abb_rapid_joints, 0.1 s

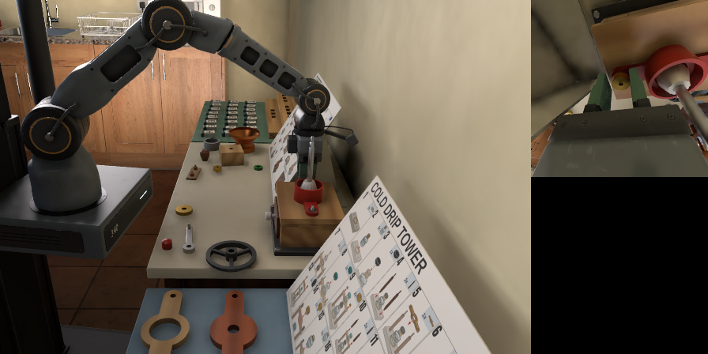R joints -17 42 81 0 57 8, 577 153 115, 1 0 -100, 14 -99 0, 31. Torso joints 442. Base. Camera 575 -839 547, -9 91 -41, 99 11 3
MoveAbsJ [-16.5,41.9,80.9,-0.1,56.9,8.4], vmax, fine, tool0;
g_MoveTo 30.5;
Set_torso [442.2];
Set_base [0.0,0.0,0.0];

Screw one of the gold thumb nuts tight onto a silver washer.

MoveAbsJ [-16.4,41.9,80.9,-0.1,57.3,8.2], vmax, fine, tool0;
g_MoveTo 0.0;
Set_base [-0.1,0.0,0.1];
